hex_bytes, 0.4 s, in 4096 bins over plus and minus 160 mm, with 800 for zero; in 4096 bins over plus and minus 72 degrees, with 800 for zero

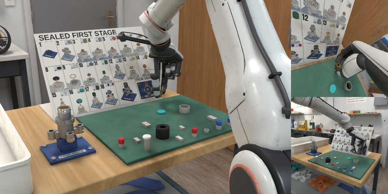R 46 342 1079, 0 100 1, 26 -1 97, 20, tips 21 45 176, 34 86 178, 9 87 177, -14 59 80, -31 59 72. Base. Camera 406, 0 32 95, 100 0 0

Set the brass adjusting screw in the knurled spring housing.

95B52A7298057FA554F7680181A8008007F38008027F4801800800800800800800800800800
